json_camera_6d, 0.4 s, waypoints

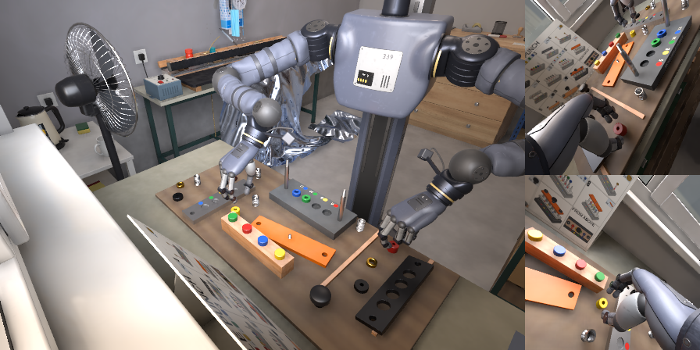R -60 49 836, -1 84 55, -76 35 -54, 32, tips 15 24 124, 24 70 126, 7 70 125, -10 40 66, -22 39 59. L 312 150 742, -2 83 56, 97 -13 22, 32, tips 15 -23 124, 24 -70 125, 6 -70 125, -10 -40 66, -21 -39 59. Base. Camera 596, -1 -82 -57
{"right": {"position": [-0.060, 0.049, 0.836], "rotation": [0.646, 0.424, -0.634, -0.763, 0.349, -0.544], "gripper": 0.032, "thumb": [0.015, 0.024, 0.124], "index": [0.024, 0.070, 0.126], "middle": [0.007, 0.070, 0.125], "ring": [-0.010, 0.040, 0.066], "little": [-0.022, 0.039, 0.059]}, "left": {"position": [0.312, 0.150, 0.742], "rotation": [-0.250, -0.545, 0.800, 0.968, -0.126, 0.217], "gripper": 0.032, "thumb": [0.015, -0.023, 0.124], "index": [0.024, -0.070, 0.125], "middle": [0.006, -0.070, 0.125], "ring": [-0.010, -0.040, 0.066], "little": [-0.021, -0.039, 0.059]}, "base": [0.000, 0.000, 0.000]}

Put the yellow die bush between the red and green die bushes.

{"right": {"position": [-0.060, 0.049, 0.836], "rotation": [0.655, 0.420, -0.628, -0.756, 0.352, -0.552], "gripper": 0.031, "thumb": [0.016, 0.024, 0.124], "index": [0.024, 0.070, 0.126], "middle": [0.006, 0.070, 0.125], "ring": [-0.010, 0.039, 0.065], "little": [-0.021, 0.039, 0.059]}, "left": {"position": [0.312, 0.160, 0.749], "rotation": [-0.256, -0.546, 0.797, 0.966, -0.129, 0.222], "gripper": 0.020, "thumb": [0.015, -0.030, 0.124], "index": [0.024, -0.064, 0.125], "middle": [0.006, -0.063, 0.125], "ring": [-0.010, -0.040, 0.066], "little": [-0.021, -0.040, 0.058]}, "base": [0.000, 0.000, 0.001]}
